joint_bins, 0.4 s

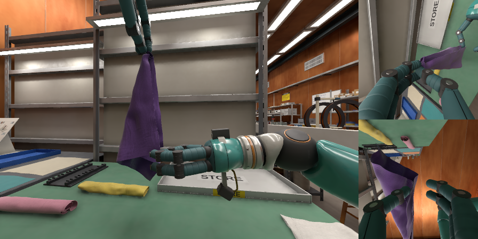R joints 45 29 -31 98 109 -49 -146, 448 76 179, 1 100 -9, -100 1 -1, 28, tips 0 -23 145, 12 22 147, -12 22 147. L joints 112 62 -54 114 -101 100 -101, 477 128 420, 70 -1 -71, -71 -9 -70, 0, tips 0 3 145, 12 -3 148, -12 -1 146. Torso joints 484. Base. Head 7 0. Camera 197 11 253, 99 12 0, 12 -99 0

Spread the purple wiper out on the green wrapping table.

131 124 126 126 125 130 130 58 128 128 128 128 128 128 128 128 128 128 128 128 129 126 128 129 0 128 128 128 128 128 128 128 128 128 128 128 128 128 128 128
